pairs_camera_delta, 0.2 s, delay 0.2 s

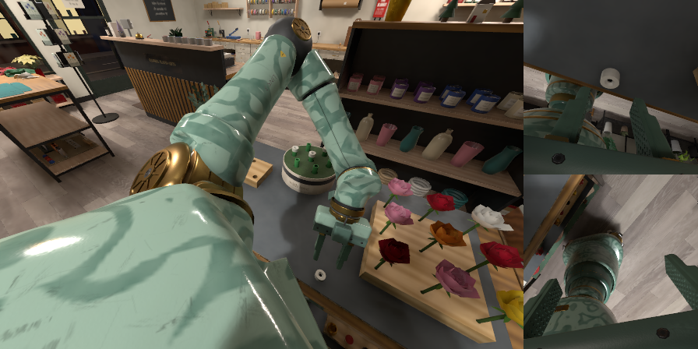R 336 279 6, 0 74 68, 34 64 -69, 110. L 161 205 426, -18 94 30, 93 26 -27, 44. Base. Head 70 43. Camera 512, 0 -74 -68

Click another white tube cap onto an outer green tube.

R: position x=+0 y=+0 z=+0 | L: position x=-4 y=+15 z=-10 rotation rx=-1.9 ry=-0.6 rz=+0.1 grip=+3 | base forward=+0 left=+0 turn_left=+0.0 | head pan=-0.1 tilt=+0.0
